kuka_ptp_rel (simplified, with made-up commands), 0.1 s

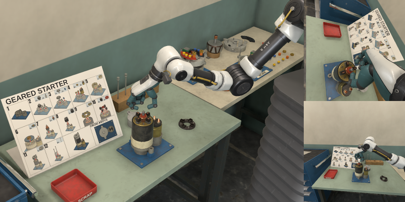R joints 26 15 92 3 -88 24, 539 -353 204, -8 7 -99, 90 -43 -10, 18, tips 17 24 107, 17 70 108, 6 43 74, -10 40 66, -21 39 59. Torso joints 449. Base. Camera 1197 760 1107, -44 -71 -56, -86 50 5

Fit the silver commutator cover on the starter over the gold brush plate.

PTP_REL {A1 -0.55, A2 -0.44, A3 0.73, A4 -1.37, A5 0.86, A6 -0.12}
GRIP(18.0)
